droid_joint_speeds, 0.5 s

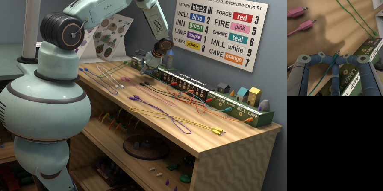R joints -14 53 81 -131 -46 122, 554 283 35, -4 57 -82, 83 48 29, 9, tips 0 -15 132, 9 5 131, -11 8 132. Torso joints 311. Base. Camera -437 -1158 539, 54 77 -34, 84 -54 11

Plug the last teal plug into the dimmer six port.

[0.00, -0.01, 0.01, -0.01, -0.01, 0.01, 1.00, 0.000, 0.002, -0.001, 0.002, 0.001, 0.000, -0.003, -0.003, 0.001, 0.000, 0.000, 0.000, 0.000]
